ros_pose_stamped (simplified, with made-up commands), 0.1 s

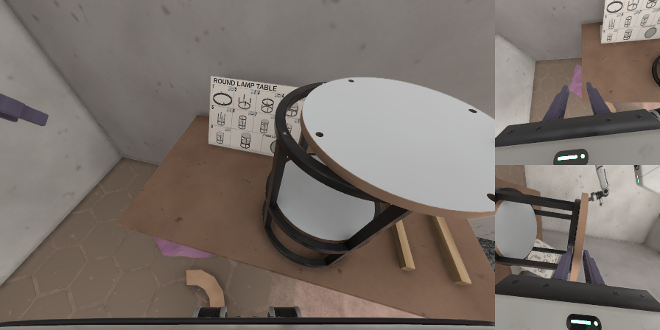R 343 -394 1040, 43 90 0, 0 0 100, 28. L 445 422 1034, 50 0 -87, -13 -99 -8, 45. Base. Head 0 50. Camera 147 0 1243, 64 0 -77, 0 -100 0
right_pose: {position: {x: 0.3428, y: -0.3941, z: 1.0398}, orientation: {x: 0.153, y: 0.689, z: 0.691, w: 0.156}}
right_gripper: {position: 0.0278}
left_pose: {position: {x: 0.4451, y: 0.4221, z: 1.0338}, orientation: {x: -0.963, y: 0.073, z: -0.257, w: 0.020}}
left_gripper: {position: 0.0453}
base: {forward: 0.0000, left: 0.0000, turn_left: 0.000}
head: {pan: -0.001, tilt: 0.872}

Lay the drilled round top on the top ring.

right_pose: {position: {x: 0.3342, y: -0.4151, z: 1.0390}, orientation: {x: 0.153, y: 0.689, z: 0.691, w: 0.155}}
left_pose: {position: {x: 0.4452, y: 0.4220, z: 1.0342}, orientation: {x: -0.963, y: 0.073, z: -0.257, w: 0.020}}
base: {forward: 0.0001, left: 0.0001, turn_left: 0.000}
